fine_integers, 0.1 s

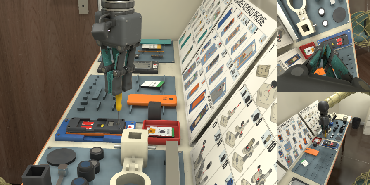R 635 -161 129, -2 0 -100, -80 60 1, 6. Base. Camera 726 -852 404, -6 92 -39, 100 7 0
63541,-16096,12909,14004,-27936,-127,623,0,0,0

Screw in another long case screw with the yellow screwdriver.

63703,-15773,12979,13981,-27947,-114,0,-9,2,0
